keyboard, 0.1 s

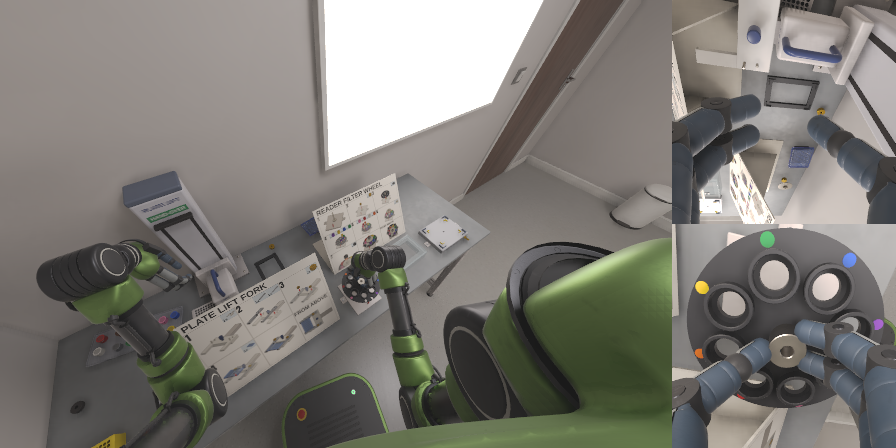R 92 766 371, 1 100 -1, 78 -1 -62, 15, tips 0 -16 145, 12 16 146, -12 15 146. L -410 531 280, 15 96 24, -64 -9 76, 32, tips 0 25 146, 12 -24 147, -12 -24 147. Base. Camera 1678, 0 77 64, 100 0 0

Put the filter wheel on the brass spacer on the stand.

R> f2 w1 x15
